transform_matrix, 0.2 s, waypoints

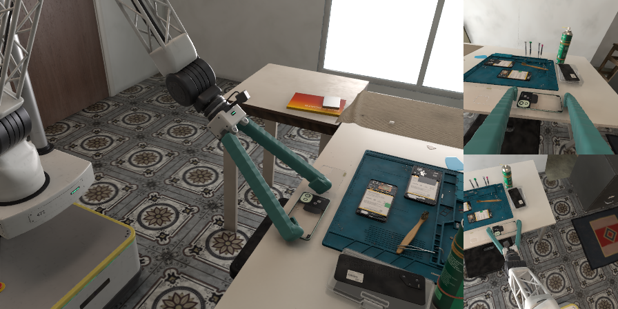R 996 150 24, 79 -1 -62, -1 -100 0, 173. Camera 1198 -592 639, -41 74 -53, 87 49 0
matrix: 0.617 -0.007 0.787 0.996 -0.004 -1.000 -0.005 0.150 0.787 0.000 -0.617 0.024; gripper: 0.173

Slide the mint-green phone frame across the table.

matrix: 0.616 -0.007 0.788 0.995 -0.002 -1.000 -0.007 0.149 0.788 0.003 -0.616 0.025
